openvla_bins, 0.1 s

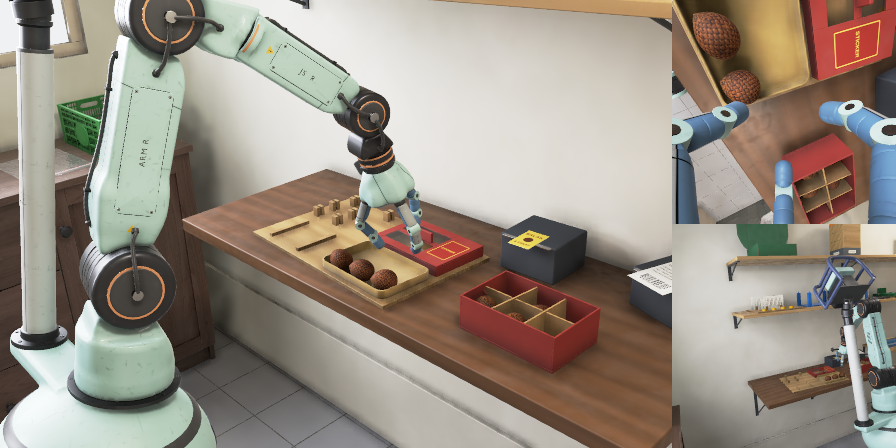R 118 22 1292, 31 80 50, 95 -22 -23, 69, tips 0 -42 146, 37 21 146, -37 21 146. Base. Camera 675, -5 -91 -41

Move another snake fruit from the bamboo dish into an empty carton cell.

115 124 140 126 126 135 125 128 128 128 128 128 128 128 128 128 128 128 128
